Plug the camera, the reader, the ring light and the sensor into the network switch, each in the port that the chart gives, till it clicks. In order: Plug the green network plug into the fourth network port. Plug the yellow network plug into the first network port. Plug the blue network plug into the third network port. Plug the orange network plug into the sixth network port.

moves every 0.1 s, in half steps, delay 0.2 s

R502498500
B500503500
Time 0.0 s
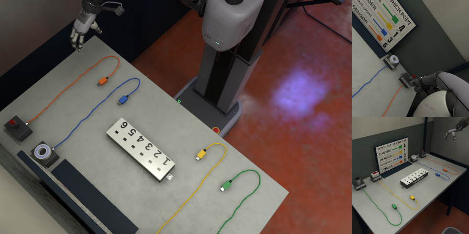C567 R441737422500600500434500425081t513490603i518589604m503590605r489590602e525670442

B500512500
B501524500
B502536500
B502546500
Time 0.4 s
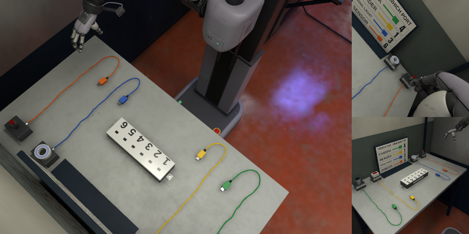C567 R446737418500600500434500425081t513490603i518589604m503590605r489590602e529670439

B502554500
B502560500
B503564500
B503566500
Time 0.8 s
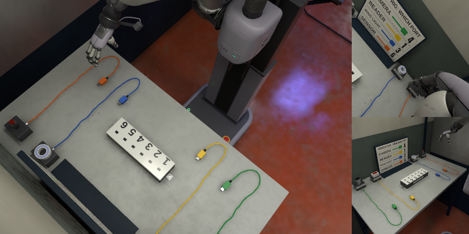C567 R464737401500600500434500425081t513490603i518589604m503590605r489590602e545670423

B502565500
B502561500
B502556500
B502549500
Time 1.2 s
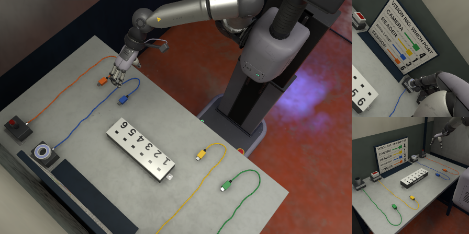C567 R482737383500600500434500425081t513490603i518589604m503590605r489590602e565670404

B502539500
B501528500
B500516500
hold
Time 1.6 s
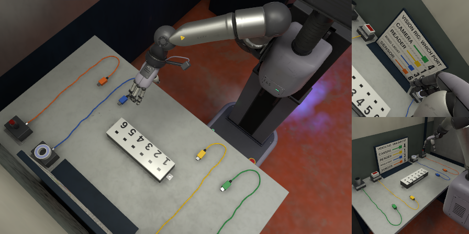C567 R495737371500600500434500425081t513490603i518589604m503590605r489590602e578670392

hold
hold
hold
hold
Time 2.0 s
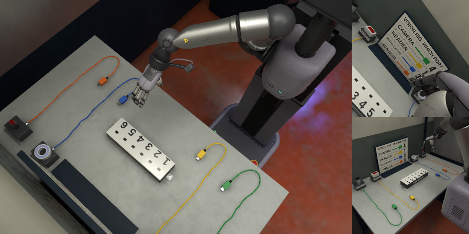C567 R495737371500600500434500425081t513490603i518589604m503590605r489590602e579670391

R504498496
hold
hold
hold
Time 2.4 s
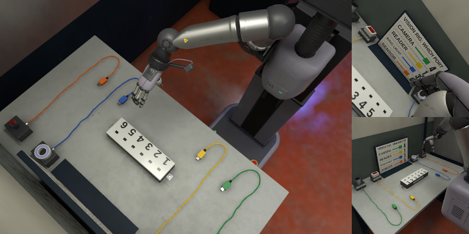C567 R495737371500600500434500425081t513490603i518589604m503590605r489590602e579670391

Rr500496501
Ri501500500m501500500r500476499
Ri502500500r501450481
Rm502500500r502452459
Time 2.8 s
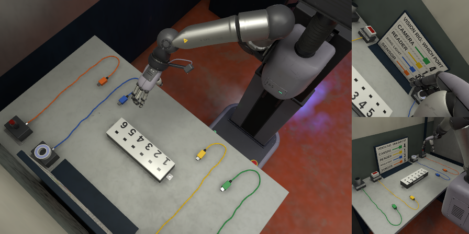C567 R495737371500600500434500425081t513490603i518589604m504590605r489581603e579670391

R502498500r503473457
hold
hold
Rr500500497
